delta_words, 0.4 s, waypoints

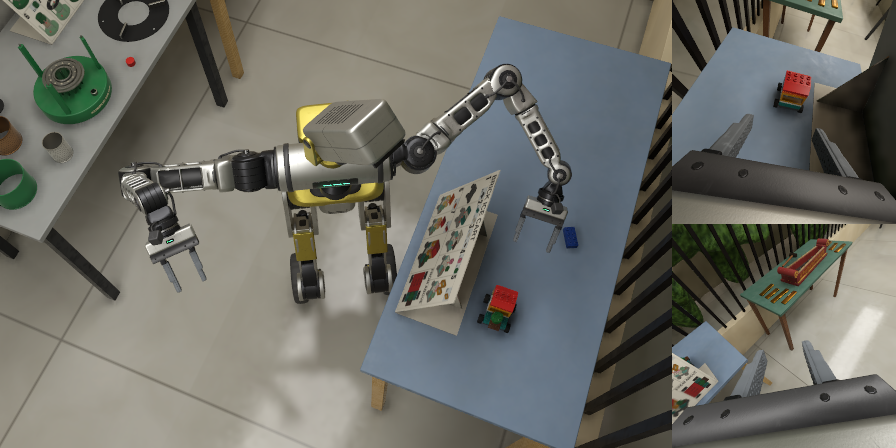R -398 1425 517, 35 57 -74, -90 0 -43, 50. L 476 1728 726, -27 68 -68, -93 -1 37, 82. Base. Camera 1914, -4 91 42, 100 4 0

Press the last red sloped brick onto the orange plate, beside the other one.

done
